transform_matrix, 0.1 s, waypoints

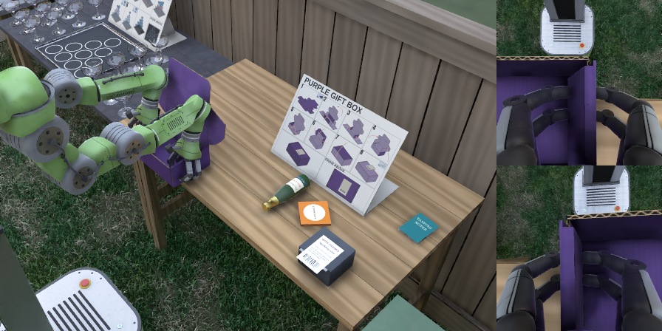R 498 -129 793, -39 -8 -92, -2 100 -8, 5, tips 19 -11 129, 18 10 128, -18 11 128, -18 -11 128. L 495 104 807, -38 0 -92, 1 100 0, 19, tips 18 18 128, 18 -17 127, -18 -20 128, -18 18 129. Base. Camera -180 -1188 2033, 49 53 -69, 73 -68 0
right matrix: -0.922 -0.020 -0.387 0.498 0.012 0.997 -0.079 -0.129 0.387 -0.077 -0.919 0.793; gripper: 0.005; thumb: 0.019 -0.011 0.129; index: 0.018 0.010 0.128; middle: -0.018 0.011 0.128; ring: -0.018 -0.011 0.128
left matrix: -0.923 0.011 -0.384 0.495 0.011 1.000 0.001 0.104 0.384 -0.003 -0.923 0.807; gripper: 0.019; thumb: 0.018 0.018 0.128; index: 0.018 -0.017 0.127; middle: -0.018 -0.020 0.128; ring: -0.018 0.018 0.129
base: 0.000 0.000 0.000

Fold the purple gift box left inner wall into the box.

right matrix: -0.897 -0.010 -0.443 0.492 0.024 0.997 -0.071 -0.128 0.442 -0.074 -0.894 0.786; gripper: 0.000; thumb: 0.019 -0.001 0.121; index: 0.018 -0.006 0.117; middle: -0.018 -0.005 0.118; ring: -0.018 0.006 0.117
left matrix: -0.927 0.012 -0.375 0.495 0.011 1.000 0.005 0.111 0.375 0.000 -0.927 0.805; gripper: 0.000; thumb: 0.018 0.011 0.125; index: 0.018 -0.004 0.121; middle: -0.018 -0.003 0.120; ring: -0.018 0.003 0.120
